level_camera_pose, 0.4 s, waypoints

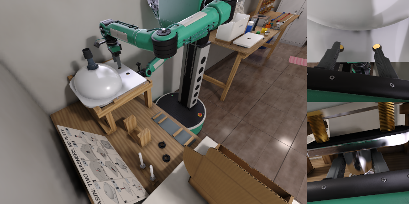R -234 616 841, -70 -12 -70, -71 1 70, 44. L -252 450 824, 0 100 0, -51 0 86, 66. Base. Camera 751, -3 70 71, 100 5 0
R442654460430488430429501570044 L437612456500600500449500586066 B500500500

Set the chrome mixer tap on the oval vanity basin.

R442649460430488430429501570025 L446612442499600500443500582058
